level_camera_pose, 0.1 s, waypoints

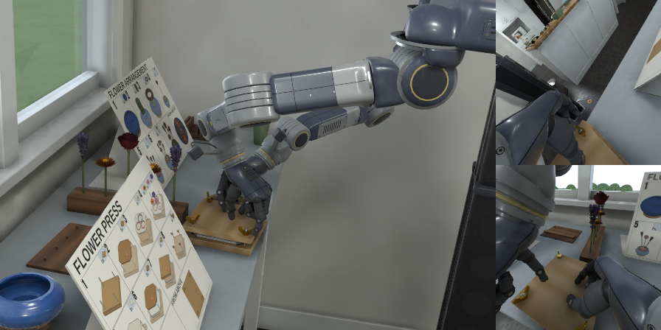R 24 673 1415, -8 82 -57, -99 -2 11, 12, tips 20 26 123, 17 64 123, 7 44 73, -10 41 65, -21 39 58. L 53 658 1297, 0 100 0, -81 0 59, 47, tips -3 4 120, 15 -73 125, 7 -43 74, -10 -41 66, -21 -39 60. Base. Camera 730, 3 37 93, 100 -9 0
R506668604492582443401498511012t500500500i500500500m500500500r500500500l500500500 L513665574500600500419500559047t500500500i500500500m500500500r500500500l500500500 B500500500

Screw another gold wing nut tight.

R507672604494583444401501512020t496495501i498507501r500500499l501500499 L513661574500600500419500559028t514478504l500501500
